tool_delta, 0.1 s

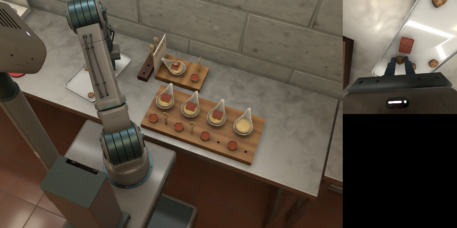R -280 1261 1028, 0 100 1, -99 1 -13, 24. Base. Camera 1279, -1 85 53, 100 1 0

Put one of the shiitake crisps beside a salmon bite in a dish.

R503497482500500500499 B500500500
